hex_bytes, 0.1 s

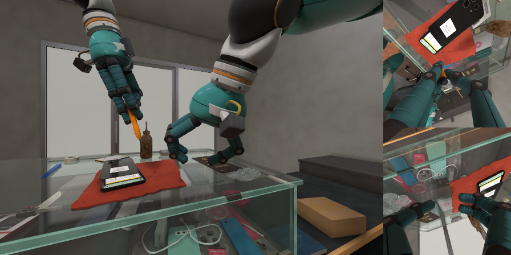R 8 66 250, -30 85 43, -95 -25 -18, 40, tips 0 -30 130, 12 27 131, -12 27 131. L -126 -38 278, 28 94 18, 11 -22 97, 0, tips 0 3 142, 12 -14 157, -12 -6 154. Base. Head -22 0. Camera 113, 0 0 100, 100 0 0

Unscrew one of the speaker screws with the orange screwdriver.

7C97EE7A57F98DA93EBD18008178058007E78068007E78077DA7CE7D57A5791726FFF800800800800800800800800800800800800800800
